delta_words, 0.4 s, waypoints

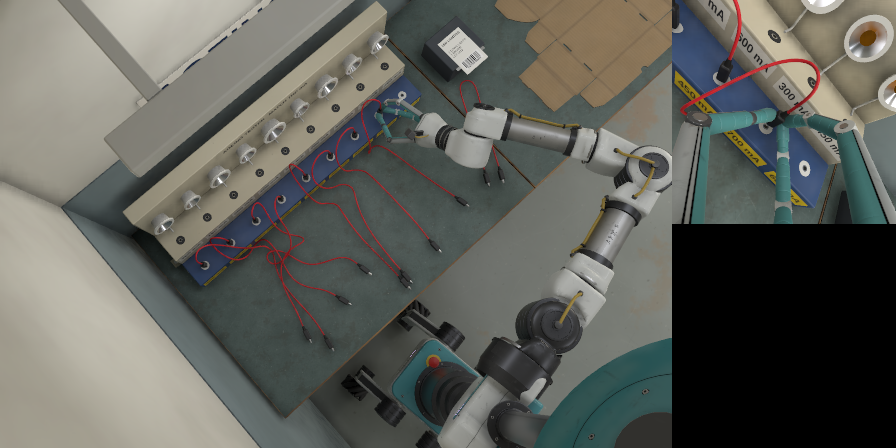R 114 1441 563, -66 53 54, 52 -20 83, 5, tips 0 -17 197, 0 3 198, -6 2 201. Base. Camera 1525, 0 98 18, 100 0 0

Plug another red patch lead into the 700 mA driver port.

R down 8 tipaway 1 open 48t500528490i464476476m544477472 B500500500
